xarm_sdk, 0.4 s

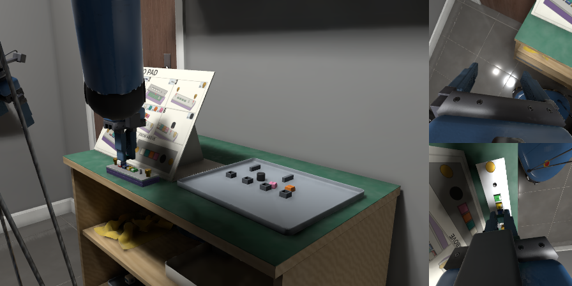R 480 29 57, -3 1 -100, -92 40 3, 17. L 444 350 148, 44 16 -88, -12 -96 -24, 94. Camera -311 -495 329, 91 32 -25, 33 -94 0
right.set_servo_cartesian([480.1, 29.1, 57.2, 178.2, 0.1, -113.7])
right.set_gripper_position(157)
left.set_servo_cartesian([444.1, 349.7, 148.2, -165.1, -24.1, -13.2])
left.set_gripper_position(850)

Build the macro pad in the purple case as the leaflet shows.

right.set_servo_cartesian([480.4, 28.5, 40.4, 177.0, -0.1, -113.7])
right.set_gripper_position(4)
left.set_servo_cartesian([444.2, 349.6, 148.0, -165.1, -24.1, -13.2])
